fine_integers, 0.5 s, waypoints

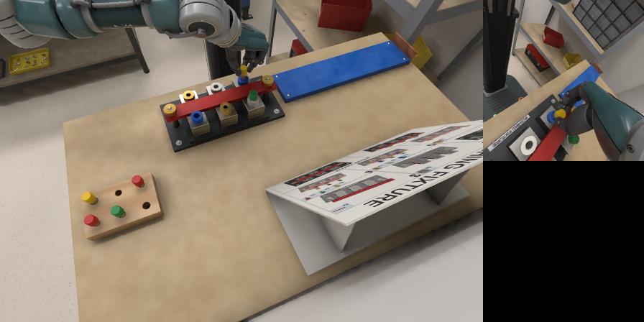R 313 -78 951, 0 0 -100, -35 94 0, 12, tips 15 31 124, 24 58 125, 5 58 125, -10 43 56, -22 42 51. Base. Camera 757 -259 1386, -43 17 -89, 37 93 0
31278,-7787,95149,5553,-30916,-71,1217,1461,3121,12432,2350,5834,12526,549,5841,12550,-1016,4263,5555,-2179,4189,5056,0,0,0

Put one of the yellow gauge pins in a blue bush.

31260,-7809,93905,5546,-30918,-76,0,1417,4300,12114,2273,5452,12409,537,5054,12169,-1030,4290,5520,-2130,4170,5094,11,4,3
